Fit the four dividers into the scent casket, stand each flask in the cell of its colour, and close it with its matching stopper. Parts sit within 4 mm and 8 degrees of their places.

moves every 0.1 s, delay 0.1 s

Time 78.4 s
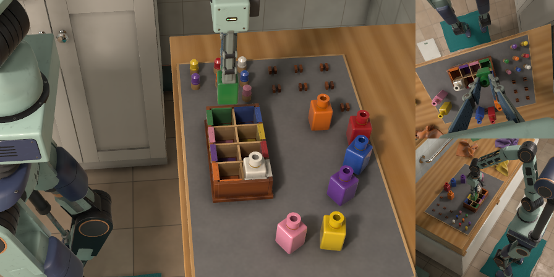C549 R507710477500600500493500600023e439589454

R498503503
hold
hold
hold
hold
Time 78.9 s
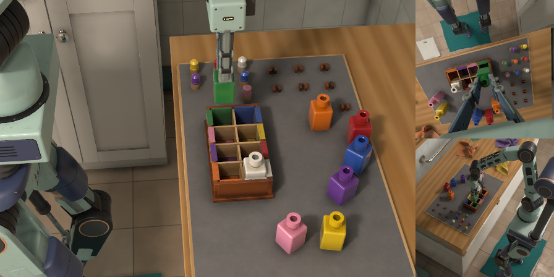C549 R505711479500600500490500600023e439589454

R500509499
R500519499500499500500
R500526499
R500527499
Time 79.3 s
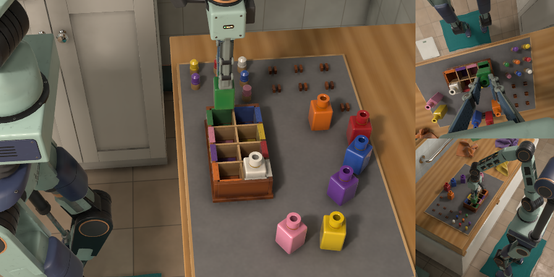C549 R505715479500600500490500599023e441590454

R500522500
R500516500
R500515500
R500517500
